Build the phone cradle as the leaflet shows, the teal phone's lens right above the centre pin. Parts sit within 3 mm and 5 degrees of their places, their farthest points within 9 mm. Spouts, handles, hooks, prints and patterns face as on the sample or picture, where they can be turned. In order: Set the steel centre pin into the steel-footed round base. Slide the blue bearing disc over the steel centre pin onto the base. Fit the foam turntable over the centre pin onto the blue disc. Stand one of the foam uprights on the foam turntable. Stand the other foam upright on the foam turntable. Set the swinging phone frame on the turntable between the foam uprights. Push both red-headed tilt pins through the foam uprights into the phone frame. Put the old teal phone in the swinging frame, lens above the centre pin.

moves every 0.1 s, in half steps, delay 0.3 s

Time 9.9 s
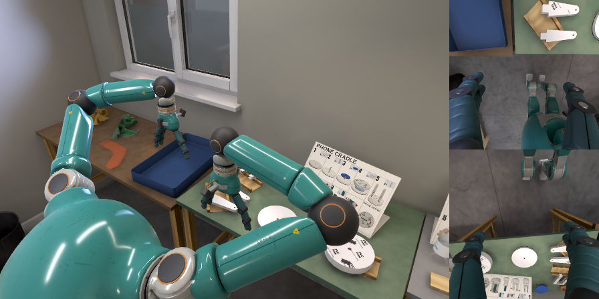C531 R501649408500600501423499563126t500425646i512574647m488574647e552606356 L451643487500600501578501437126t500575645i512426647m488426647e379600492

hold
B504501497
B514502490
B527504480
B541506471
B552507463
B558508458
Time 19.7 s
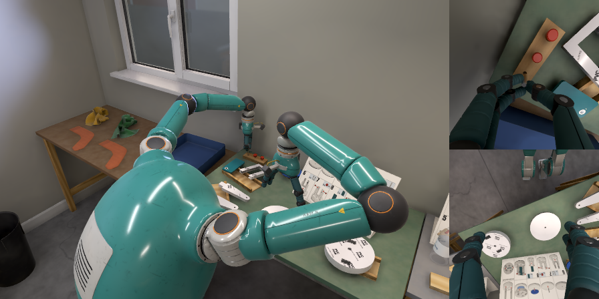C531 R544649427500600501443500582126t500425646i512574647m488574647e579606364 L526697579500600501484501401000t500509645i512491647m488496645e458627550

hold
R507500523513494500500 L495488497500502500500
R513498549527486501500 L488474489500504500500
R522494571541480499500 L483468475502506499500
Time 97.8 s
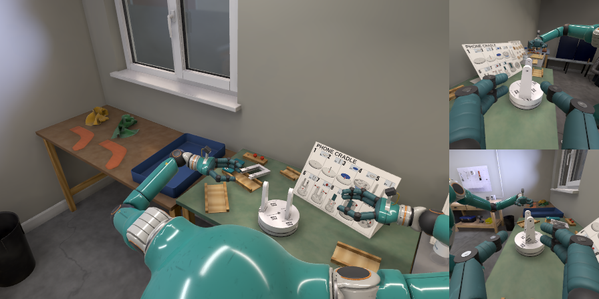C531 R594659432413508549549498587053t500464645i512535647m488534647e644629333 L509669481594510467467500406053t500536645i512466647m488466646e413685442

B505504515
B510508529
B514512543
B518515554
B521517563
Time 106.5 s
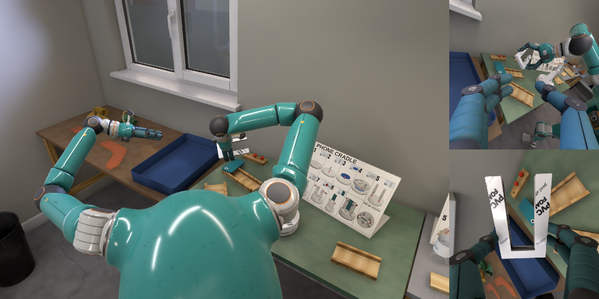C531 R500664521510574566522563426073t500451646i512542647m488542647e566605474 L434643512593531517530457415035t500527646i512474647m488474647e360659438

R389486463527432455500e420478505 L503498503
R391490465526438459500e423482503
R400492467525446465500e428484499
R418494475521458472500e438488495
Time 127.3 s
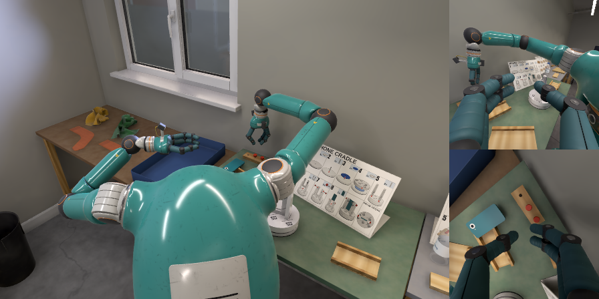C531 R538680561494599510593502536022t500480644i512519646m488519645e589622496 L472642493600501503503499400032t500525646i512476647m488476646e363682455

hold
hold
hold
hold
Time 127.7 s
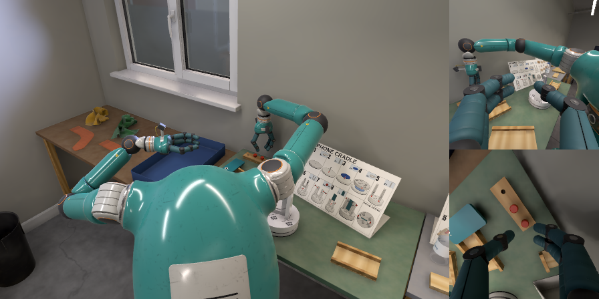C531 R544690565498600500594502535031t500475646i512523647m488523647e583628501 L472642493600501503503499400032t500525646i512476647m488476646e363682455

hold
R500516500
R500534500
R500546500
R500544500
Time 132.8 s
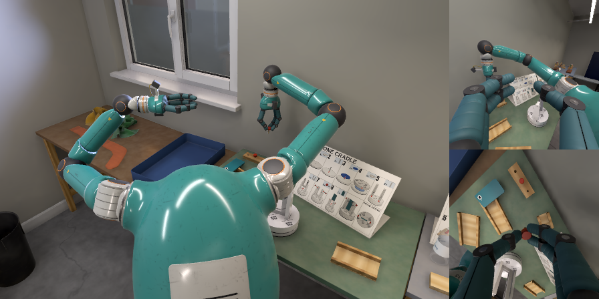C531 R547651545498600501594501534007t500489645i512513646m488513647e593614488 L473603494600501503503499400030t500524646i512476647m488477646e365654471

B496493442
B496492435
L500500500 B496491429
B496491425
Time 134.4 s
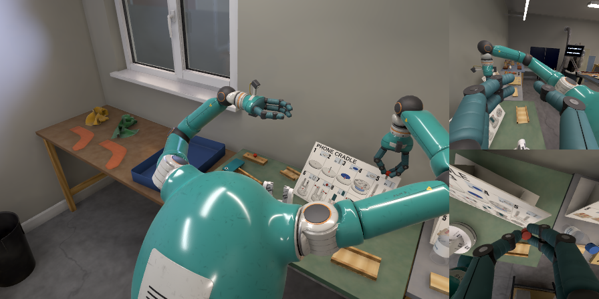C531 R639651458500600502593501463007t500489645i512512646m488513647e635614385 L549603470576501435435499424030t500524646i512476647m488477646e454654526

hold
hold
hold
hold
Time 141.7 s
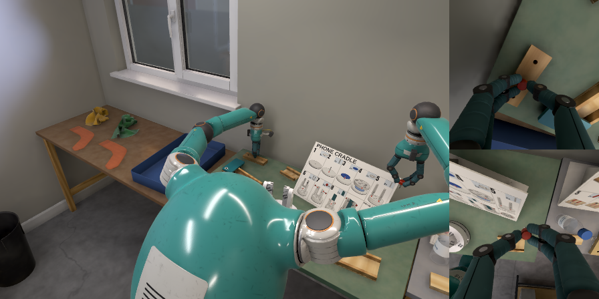C531 R643651448500600502590501457007t500488645i512512646m488512647e635614376 L536703571499600501483501401007t500512645i512488646m488486646e476649527

L480450477t500488494m500511496
L466444461t500487494
L454446447498498501500
L453454443500498503500t500486494i500511496
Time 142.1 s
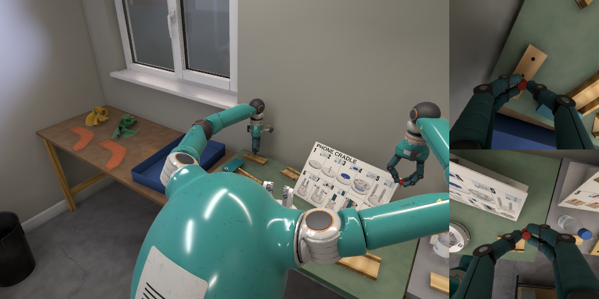C531 R643651448500600502590501457007t500488645i512512646m488512647e635614376 L535697571499600501483501401007t500512645i512488647m488487646e475646527

L460462450m500512495
L471474467
L488490486i500511495
hold
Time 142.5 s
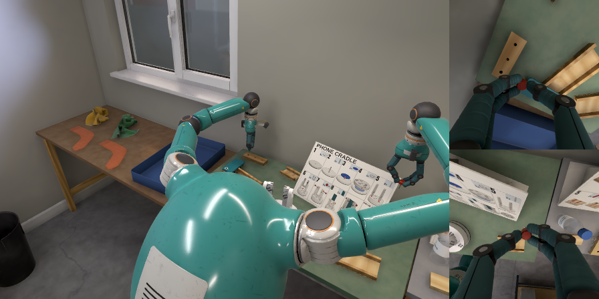C531 R643651448500600502590501457007t500488645i512512646m488512647e635614376 L527685560498600502484502401007t500511645i512488646m488486646e462642528

hold
L500500500
B496500500
B485500501
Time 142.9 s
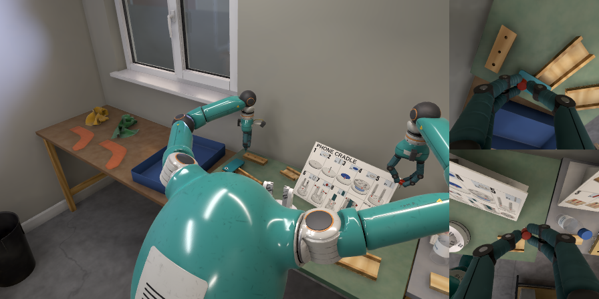C531 R643651448500600502590501457007t500488645i512512646m488512647e635614376 L524682556498600502484502401006t500512645i512489646m488487646e457641528

B470499502
B456498503
B446498503
B443499503
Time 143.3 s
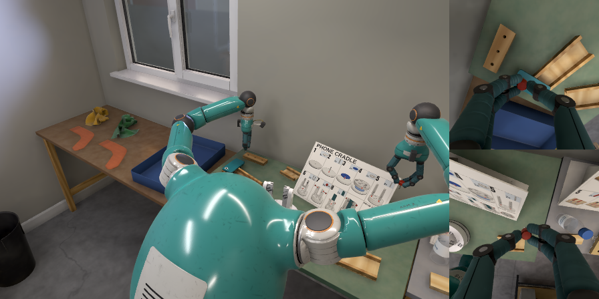C531 R642652447500600502590501457007t500488645i512512646m488512647e633614374 L522683555498600501484501401006t500512645i512489646m488487646e456641526

B446499503
Ri500489496m500487494 B455498503
B467499502
B483499501
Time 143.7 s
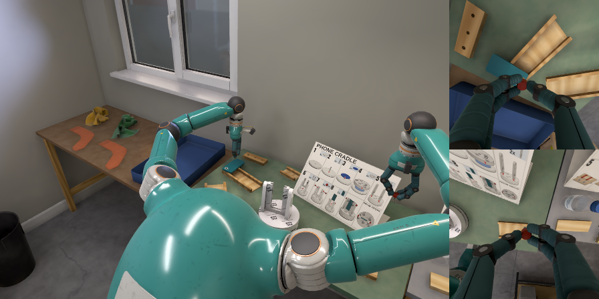C531 R629651430500600502591501458007t500488645i512512646m488512647e621614358 L508682537498600502485501401006t500512645i512489646m488487646e443641508

hold
hold
hold
hold
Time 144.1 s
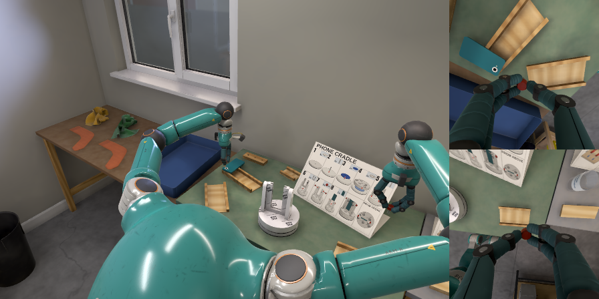C531 R620651417500600503591501459007t500488646i512512646m488512646e613614346 L498682524498600502486502401006t500512645i512489646m488487646e433641495

hold
hold
hold
R490508503497516508500 L502490496499500496500
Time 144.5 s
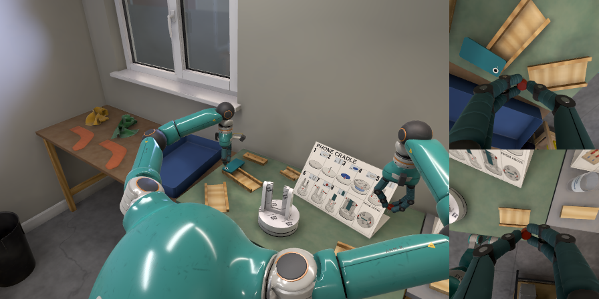C531 R621651419500600502591501459007t500488646i512512646m488512646e613614347 L499682525498600502486501401006t500512645i512489646m488487646e434641495

R475516508494532518500 L502478487497502490500
R464522513489548528500 L506470482494504484500
R459526514483562533500 L507468478493504480500
R455528515478570535500 L509462474492504475500
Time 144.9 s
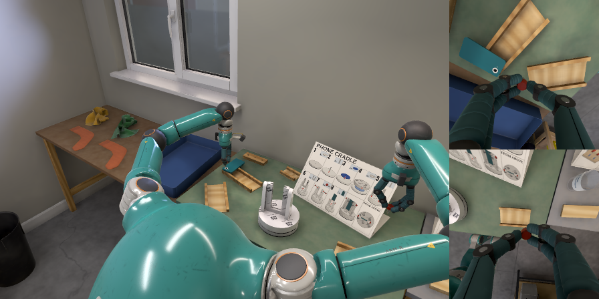C531 R620652419498600501589503455007t500488646i512512646m488512646e613614347 L499681524499600501486501401006t500512645i512489646m488487646e433640495

R451526516472574538500 L511458470488506471500
R451522516466574537500e500510524 L511458467487506466500
R452520515461574534500 L513460463487506464500
R455518515456572532500 L513464460487506464500
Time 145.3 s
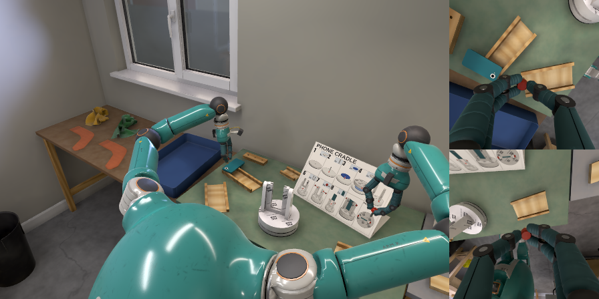C531 R611657422474596496560513421007t500488646i512512646m488512646e614617353 L501674520514599497483499401006t500512645i512489646m488487646e428639494

R458518515451570532500 L513468460487506464500
R459514517447568530500 L514474461486508462500
R460512518444566530500 L514480461486508462500
R463510519440564528500 L513486460486506462500
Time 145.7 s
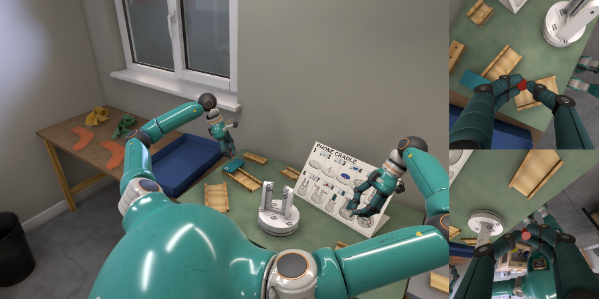C531 R599661425446584492508496400007t500488646i512512646m488512646e614620358 L505666511538592487478495403006t500512645i512489646m488487646e418640492

R465512517437562528500e500510513 L513492460486506462500
R468510517434558528500 L514498461489506462500
R469508519433556529500 L516502463489506462500
R473508521430554529500 L516508460486508462500e472540482
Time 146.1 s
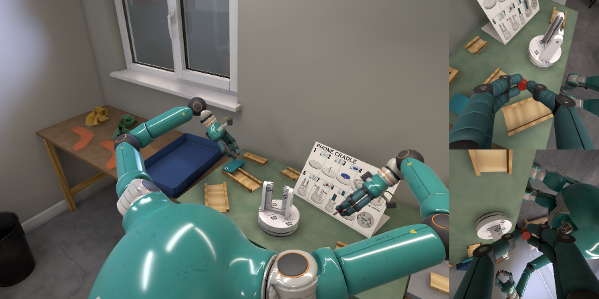C531 R590663429424565492468453418007t500488646i512512646m488512646e614624362 L508661503561576476471493405006t500512645i512489646m488487646e409643489

R474508519427550529500 L516514460486508462500e476552481
R477508522425548530500 L514520461486508462500e483568480
R477510522424546531500 L514526461487506464500
R480510523422542533500 L516530463487506464500
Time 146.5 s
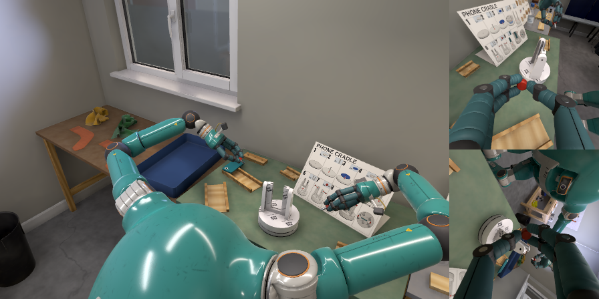C531 R583665433410544499458415469007t500488646i512512646m488512646e615626363 L512661494578554467464494407006t500512645i512489646m488487646e401649485

R481510524424540534500 L516532463487506464500
R485510526422540535500e502504499 L517536467488506468500
R488512523421538537500e503502497 L516534470491504474500
R490512525422534538500e502502496 L518528474493504480500
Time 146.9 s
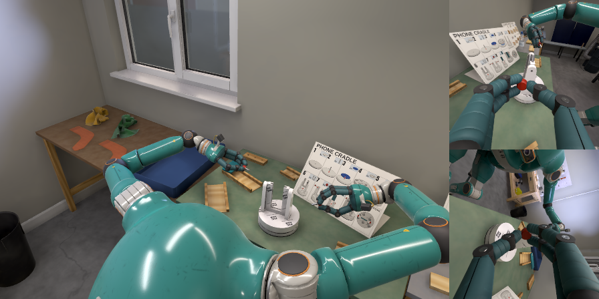C531 R578666438404525511480408533007t500488646i512512646m488512646e615629364 L516665485587527458458496409006t500512645i512489646m488487646e398666480

R491516523422532541500e502506493 L520524477495504485500
R492512525425530541500e502502493 L520512483498502491500
R491516523430528539500e502500496 L519506486
R475512527451520529500 L516502488
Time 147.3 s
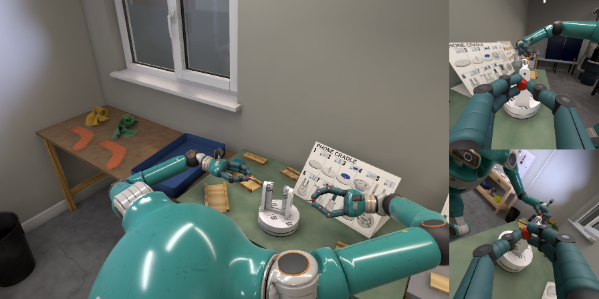C531 R575668444404509527517442580007t500488646i512512646m488512646e615630363 L519672478589506454454499411006t500512645i512489646m488487646e402684473

R461506528472512516500 L515502493
R469504519 L507502496
hold
R500498500500500500500
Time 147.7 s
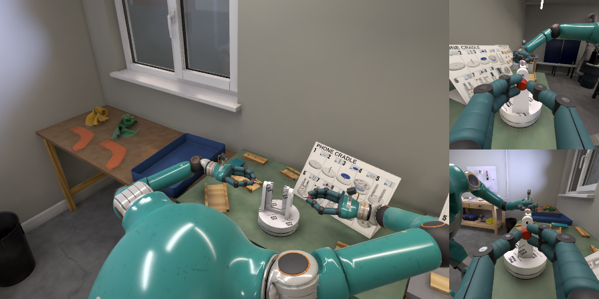C531 R573671450410500543543493590007t500488646i512512646m488512646e615631363 L524673475588502453453500412006t500512645i512489646m488487646e405688472

hold
L500500500
Rt500518491i500487495m500485493 L503500500t500483492i500512495m500515494
R496500501t500528484i500479490m500478489 L506498498t500473484i500520490m500522489
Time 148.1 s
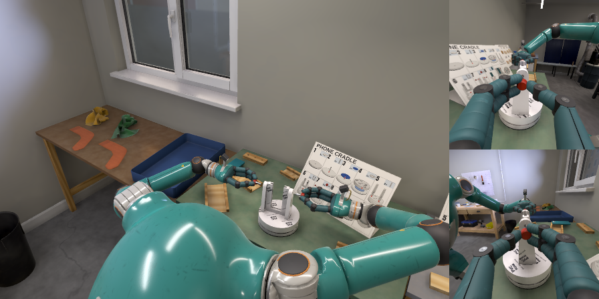C531 R569671452411500545545499589007t500488646i512512646m488512646e615631364 L525674474588502453453500412006t500512645i512489646m488487646e406688472

R490500503502502499500t500532480i500476488m500474486 L509498495t500469481i500524488m500526487
R488500505i500476488 L510500494502498499500t500469480i500525487m500526486
R488500505499502498500 L510500494t500470481
R488500505i500475488 L510500494
R490500506 L512500495t500471481
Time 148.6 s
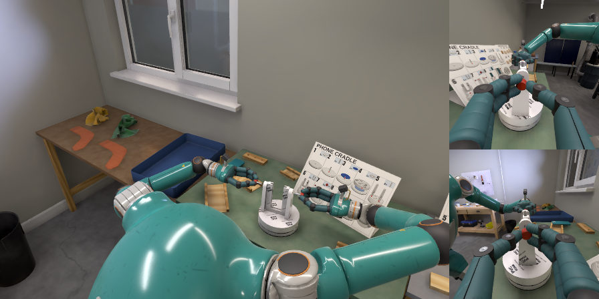C531 R568671453411500545545499589005t500490645i512512646m488512646e615630364 L526673474588502453453500412005t500510645i512489646m488487646e407688473

R490500506501500502500 L513500494
R487500506 L512500492499500498500
R482500507503500503500 L513500491
R481500509 L513500491
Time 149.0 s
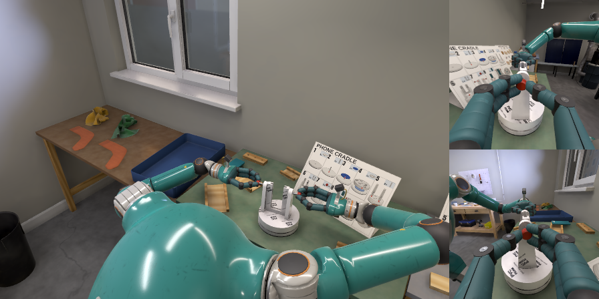C531 R566671454411501546546499589005t500490645i512512646m488512646e615630365 L528673473589502454454500411004t500510644i512489646m488487646e408689473

R482500507 L513498491
Lt500471481m500525488
hold
hold
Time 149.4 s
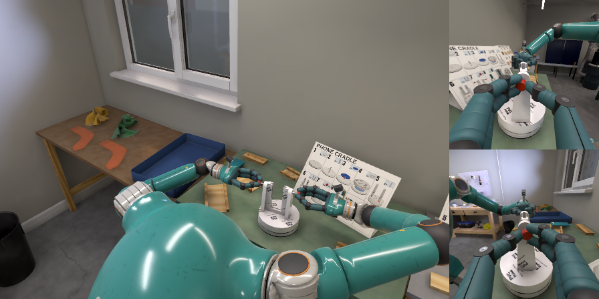C531 R565671454412499547547498588004t500490644i512512646m488512646e615631365 L529674472589501455454500411004t500509644i512489646m488487646e409690473

R480500507 L514500488
R475500508 L516500488
R472500511 L519498486
R468498512 L523496483
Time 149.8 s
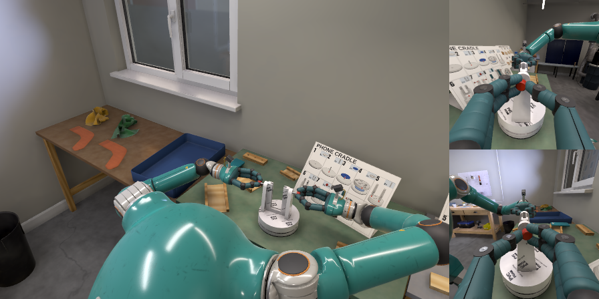C531 R565671455412499547547498588004t500491644i512512646m488512646e615631365 L529673472589501455455500411004t500509644i512489646m488487646e409689473

R465498512 L523498480
R462496514 L524498479
R462496514 L524498479
R462496514 L526498481
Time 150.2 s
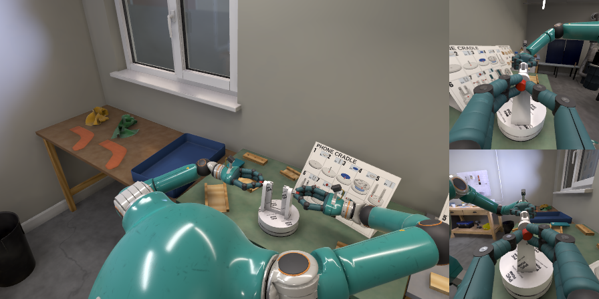C531 R564671455412500548548499588004t500491644i512512646m488512646e615631365 L531673472589501455455500411004t500509643i512489646m488487645e410690473

R462496511 L524498479
R461496513 L524498479499502498500
Rt500530481i500475488m500475488 L524498479
R500500500500500500500 L500500500500500500500
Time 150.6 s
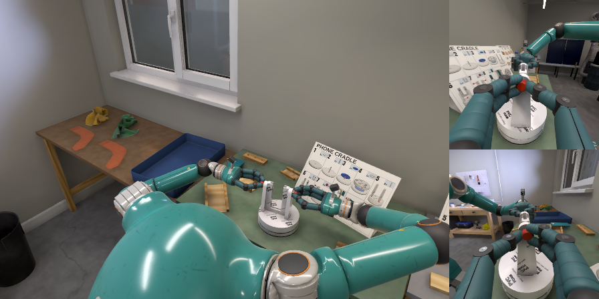C531 R562671456412500548548499588004t500491644i512511646m488512645e615631365 L532673471590501456456500410004t500510643i512490645m488488645e411690474

hold
hold
hold
hold
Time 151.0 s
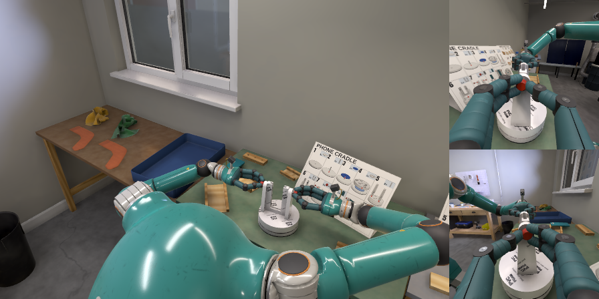C531 R563671455413500549549499587004t500491644i512512646m488512646e615631365 L531673471590502456456500410004t500510643i512489646m488487645e410690473

R494498502460496521500 L506500495540504479500e524532485
R490494503427494541500 L509502492572506461500e551570461
R484494506444496533500 L510502494556504470500e547560465
R481496506482496510500 L513500491515502493500
R478498505535496483500 L512498490465502517500
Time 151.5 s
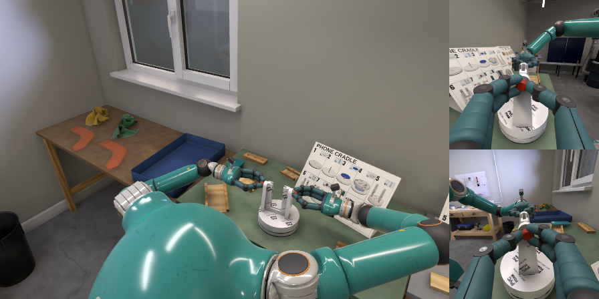C531 R563671456412500548548510587004t500491644i512512646m488513646e615630365 L532673471590502455456512411004t500510643i512489646m488487645e412692472

R477500507575496462500 L512498490425502538500
R477502507596498452500 L515496490406502550500
R477502507594498453500e503526500 L515496490407502548500
R477500507559496470500 L515498490440502531500
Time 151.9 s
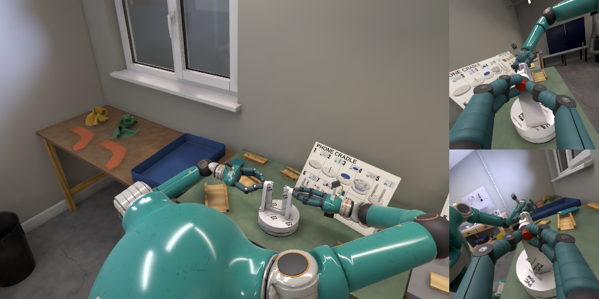C531 R563671456412500547545526585004t500491644i512512646m488512645e614630367 L532674471589501455456527414004t500510643i512490645m488487645e416698469

R477498507516496491500 L514500488481502509500
R477496507466496519500 L514502485534502481500e518514493
R478496505433496536500 L514502485568504463500e525528483
R478496508445496529500 L514502485553504470500
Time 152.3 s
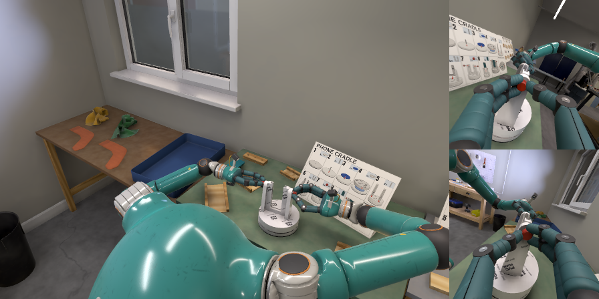C531 R562671456412499547544462581004t500491644i512512646m488512645e615634364 L532673472589502455459463417004t500510644i512491645m488488645e413692473

L512500487521502487500
hold
hold
R487500503t500524487i500482492m500481492 L509500492502504499500t500476487i500518492m500518493
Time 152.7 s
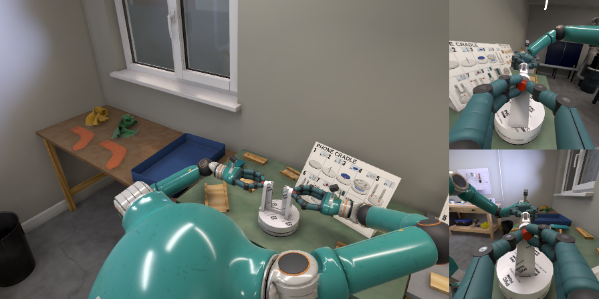C531 R562671456412499547547496588004t500490644i512511645m488512645e615631366 L532674471589501455455497411004t500510644i512490645m488488644e414695471

R496500501t500509496i500493498m500493498 L505500496t500492497i500507498m500506498
Rt500499500i500501500m500501500 L504500499t500501500i500499500m500499500
R496500501t500498500i500502500m500502500 Lt500502500i500498500m500498500
Rt500498500i500503500m500503500 L503500497t500502499i500497500m500497500
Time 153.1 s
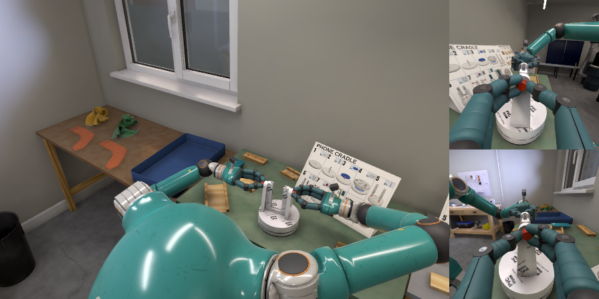C531 R562671456412499547547498588004t500490644i512511645m488512645e615631366 L532674471589501455455499411004t500510644i512490645m488488645e414696470

R497500500t500497499i500504500m500504500 L502500499t500503499i500496500m500496500
R502500499t500493500i500507501m500507501 L497500500i500495501
R506500498i500508502m500508502 L494500502m500496501
R512502495t500495501i500508502m500508502 L490500506i500496501
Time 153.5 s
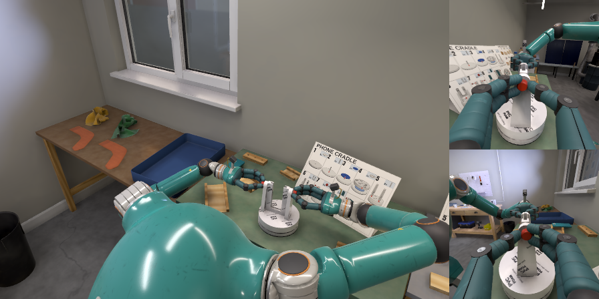C531 R562671456411499546546499589009t500487645i512513645m488514645e615631366 L532674471589501454454500411009t500514644i512489644m488487644e415696471

R515502493i500503501m500502501 L487502509
Ri500499500m500499500 L490502506t500502501m500500501
R503500497 L496500501t500503501i500498501m500500501
Rm500498500 Lt500503501i500498501m500499501
